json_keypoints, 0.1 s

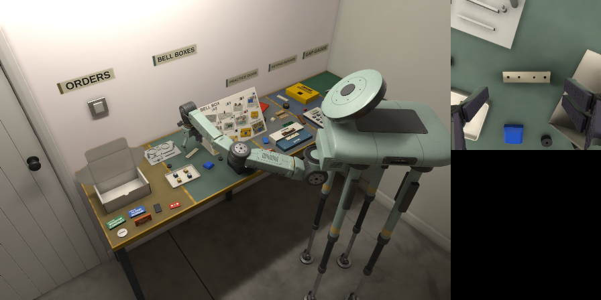R 854 -237 60, 1 0 -100, -51 -86 0, 109. Base. Camera 525 1126 1221, 8 -75 -65, -100 -9 -2
{"arm": {"points": [853.0, -236.8, 180.2, 886.6, -181.8, 60.3, 820.8, -292.4, 60.2]}, "base": [0.0, 0.0, 0.000]}

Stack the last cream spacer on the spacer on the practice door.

{"arm": {"points": [854.2, -237.5, 177.3, 888.0, -182.5, 57.5, 821.3, -292.6, 57.2]}, "base": [-0.2, 0.1, 0.000]}
